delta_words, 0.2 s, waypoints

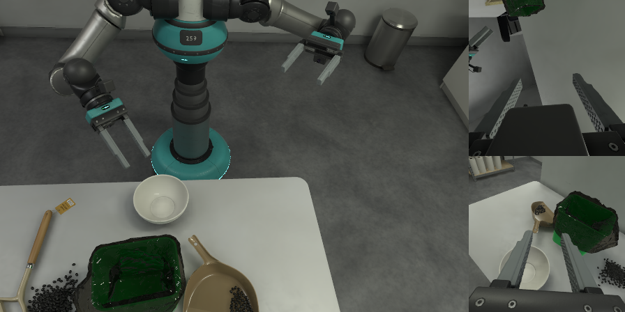R -165 675 481, 59 47 -66, -71 -7 -70, 44. L 209 529 643, -54 7 -84, 83 -13 -54, 80. Camera 932, 8 80 59, 100 -9 0

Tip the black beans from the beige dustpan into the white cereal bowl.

R right 32 down 35 near 23 tipaway 4 cw 1 tipleft 3 L right 0 tipaway 0
